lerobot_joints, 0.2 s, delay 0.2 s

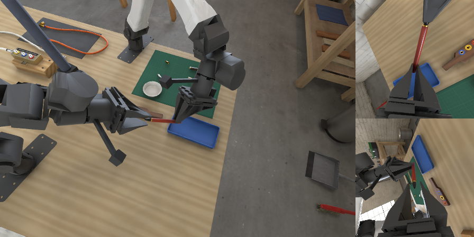R joints 41 -24 143 4 78 -109, 341 -57 147, 46 69 -55, -14 -55 -82, 26. L joints 24 26 89 48 58 80, 405 8 106, 2 -59 -81, -77 51 -39, 10. Camera 491 -244 585, -15 46 -87, 89 45 8
{"right_j1.pos": 41.5, "right_j2.pos": -23.5, "right_j3.pos": 143.3, "right_j4.pos": 4.4, "right_j5.pos": 77.7, "right_j6.pos": -109.1, "right_grip.pos": 35, "left_j1.pos": 23.9, "left_j2.pos": 25.6, "left_j3.pos": 88.8, "left_j4.pos": 48.1, "left_j5.pos": 58.0, "left_j6.pos": 79.6, "left_grip.pos": 13}

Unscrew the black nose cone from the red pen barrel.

{"right_j1.pos": 41.5, "right_j2.pos": -23.5, "right_j3.pos": 144.1, "right_j4.pos": -2.9, "right_j5.pos": 77.2, "right_j6.pos": -75.8, "right_grip.pos": 35, "left_j1.pos": 23.9, "left_j2.pos": 25.6, "left_j3.pos": 88.8, "left_j4.pos": 48.1, "left_j5.pos": 58.1, "left_j6.pos": 79.6, "left_grip.pos": 7}
